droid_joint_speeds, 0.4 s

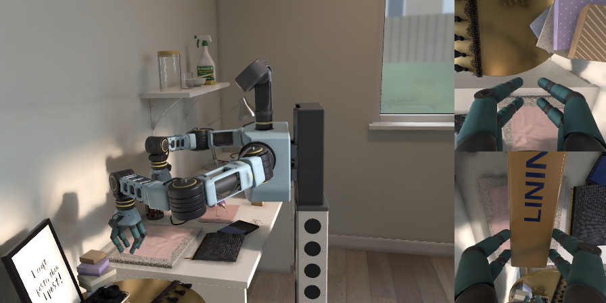R joints 84 14 -80 91 -95 99 86, 444 6 167, -1 -1 -100, -99 17 1, 59, tips 19 -36 131, 19 39 131, -19 37 131, -19 -39 131. L joints 80 58 -84 101 -95 89 33, 483 269 112, 0 0 -100, 99 -17 0, 21, tips 19 19 131, 19 -19 131, -19 -19 131, -19 19 131. Torso joints 600. Base. Camera 8 1431 693, 12 -97 -23, -99 -12 -4

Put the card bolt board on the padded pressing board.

[-0.09, -0.81, -0.17, -1.15, -0.16, -0.28, -0.32, 0.60, 0.000, 0.000, 0.000, 0.000, 0.000, 0.000, 0.000, 0.000, 0.000, 0.000, 0.000, 0.000, -0.01, 0.00, 0.00, -0.06, 0.00, -0.01, -0.09, 0.80, 0.000, 0.000, 0.000, 0.000, 0.000, 0.000, 0.000, 0.000, 0.000, 0.000, 0.000, 0.000, 0.000, 0.000, 0.000, 0.000]
